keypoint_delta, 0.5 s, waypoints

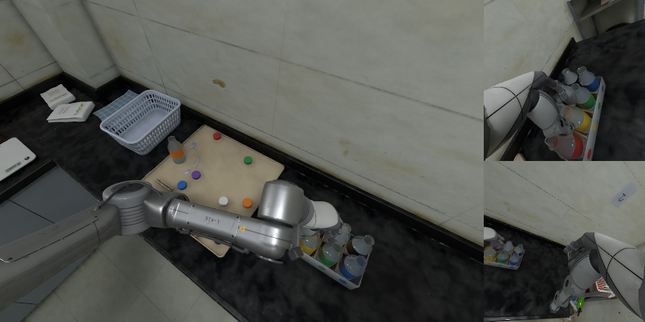R 276 264 -77, 0 100 0, 81 0 58, 104, tips 9 -10 133, 25 112 135, 7 113 135, -11 113 131. L 179 579 188, 3 100 -1, -98 3 -19, 51, tips 13 -17 134, 25 -84 136, 6 -85 135, -11 -44 70. Base. Camera 1470, -2 80 60, 100 3 0

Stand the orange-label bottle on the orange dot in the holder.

R499500500 L429459556499499488500499516t500501500i500500500m500500500r500500500 B500500500
